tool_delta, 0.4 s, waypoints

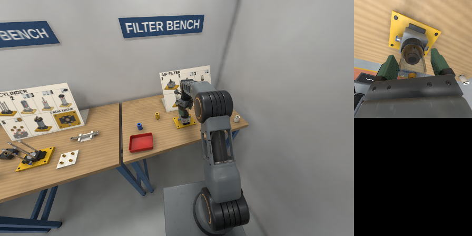R 57 544 599, -1 100 0, 65 0 76, 76. Camera 659, 0 72 69, 100 0 0

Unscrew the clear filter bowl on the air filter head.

R500500500500500500460
